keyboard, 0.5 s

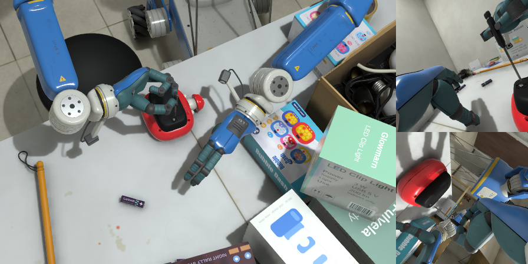R 28 1146 635, 96 19 -19, 18 4 98, 0, tips 18 36 107, 19 54 108, 7 45 62. L 70 1240 532, -53 76 -38, 28 58 77, 85, tips 15 3 124, 21 -97 125, 4 -97 125. Base. Camera 1289, 5 90 44, 100 -6 0

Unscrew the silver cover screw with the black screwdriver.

R> a2 r2 s5 k1 e43 l2 thumb 0 -1 1 index 0 2 1 middle 0 -1 2
